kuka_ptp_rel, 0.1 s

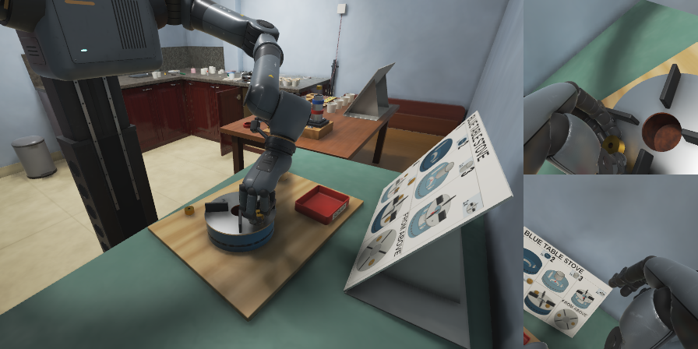R joints 111 35 -66 66 -103 90 -126, 597 69 558, 0 0 -100, 100 0 0, 96, tips 17 -13 122, 29 106 123, 6 107 125, -18 107 121. L joints 62 36 -78 82 96 -44 -42, 559 -15 85, 0 2 -100, -2 100 2, 16, tips 17 -31 123, 25 -63 124, 6 -63 124, -13 -40 63. Torso joints 779. Camera 823 -385 424, -50 73 -47, 83 56 -1

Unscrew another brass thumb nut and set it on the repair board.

R: PTP_REL {A1 0.06, A2 -0.10, A3 -0.01, A4 -0.03, A5 -0.02, A6 0.03, A7 0.06}
L: PTP_REL {A1 -2.44, A2 1.21, A3 0.20, A4 3.34, A5 -12.03, A6 1.57, A7 15.44}
L: GRIP(0.5)
L: SET_index({index_x 0.0, index_y 1.0, index_z -0.5})
